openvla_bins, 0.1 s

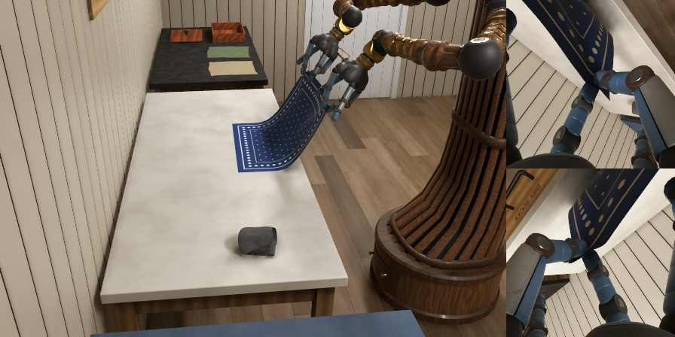R 211 -405 2131, -65 70 30, -76 -54 -38, 0, tips 0 -20 179, 116 0 177, 0 -2 178, -123 0 174. L 251 -224 1791, -65 70 30, 75 54 38, 0, tips 0 20 179, 117 0 177, 0 2 178, -128 0 172. Base. Camera 1689, 0 -88 -47

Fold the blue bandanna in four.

133 112 123 127 130 124 0 128 128 128 128 128 128 128 128 128 131 128 129 134 112 123 128 130 124 0 128 128 128 128 128 128 128 128 128 128 128 128 128 128 128
